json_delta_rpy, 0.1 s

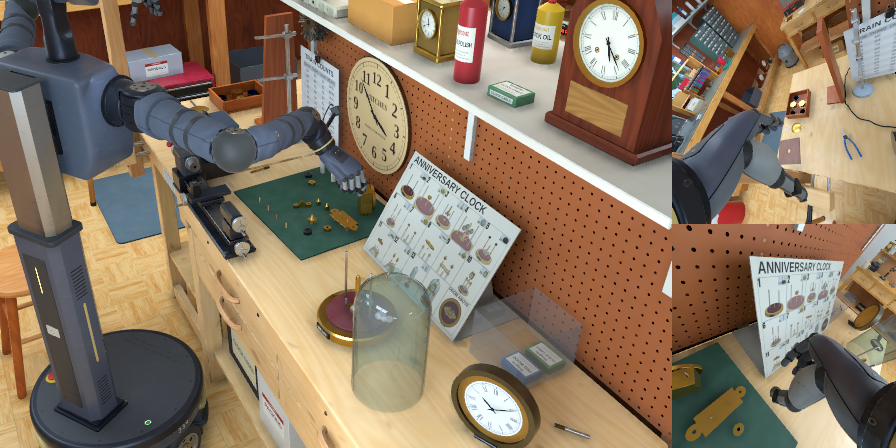R 335 -647 176, 21 0 -98, -11 -99 -2, 22, tips 15 21 124, 15 73 125, 7 44 74, -10 40 66, -21 39 60. L 540 175 457, 0 0 -100, -100 0 0, 96, tips 15 12 123, 21 -106 124, 4 -106 125, -13 -107 122, -28 -104 102. Base. Camera -1114 -1381 1111, 74 40 -54, 48 -88 0

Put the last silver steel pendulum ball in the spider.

{"right": {"position": {"x": 20.8, "y": 11.6, "z": -4.4}, "rotation": {"roll": -0.1, "pitch": -0.3, "yaw": 1.1}}}
